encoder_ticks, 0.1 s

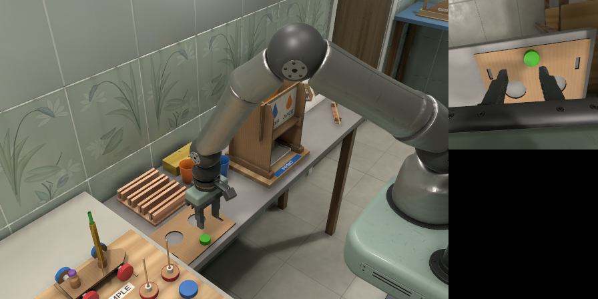R joints -45 53 -22 104 36 30 2, 489 237 81, 0 0 -100, 4 100 0, 46. Torso joints 591. Base. Camera -73 820 881, 53 -62 -58, -76 -65 0
1541,2653,1803,3228,2452,2388,2070,46,591,0,0,2048

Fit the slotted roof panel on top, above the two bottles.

1537,2670,1816,3209,2443,2384,2061,49,591,0,0,2048
